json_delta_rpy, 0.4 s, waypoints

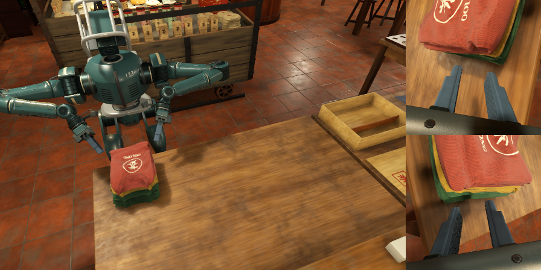R 424 -128 925, 63 43 -65, 72 -1 69, 30. L 431 111 924, 63 -43 -65, -72 -1 -69, 30. Base. Camera 1260 67 1691, -70 22 -68, 31 95 -2

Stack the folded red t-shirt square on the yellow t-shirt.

{"right": {"position": {"x": 12.7, "y": -25.2, "z": 30.0}, "rotation": {"roll": -0.4, "pitch": 9.6, "yaw": 0.0}, "grip": 0.34}, "left": {"position": {"x": 9.4, "y": 28.5, "z": 30.0}, "rotation": {"roll": 0.3, "pitch": 9.6, "yaw": 0.0}, "grip": 0.34}, "base": {"forward": 0.0, "left": -0.1, "turn_left": 0.0}}
